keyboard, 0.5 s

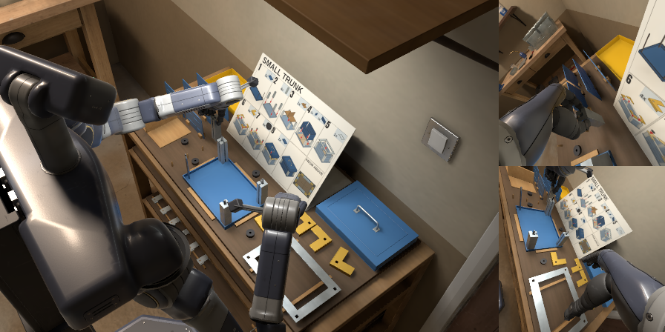R 74 1005 671, 0 100 0, 24 0 97, 96, tips 15 -12 123, 21 106 124, 4 106 125, -13 107 122, -28 104 102. L -110 1094 1137, 0 100 0, 59 0 -81, 7, tips 15 -31 124, 15 -63 125, 6 -44 65, -10 -41 58, -21 -41 53. Base. Camera 1222, 0 76 65, 100 0 0

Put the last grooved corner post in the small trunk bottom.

L> r13 x7 middle 0 -1 -1 ring -1 -1 -1 little 0 0 -1
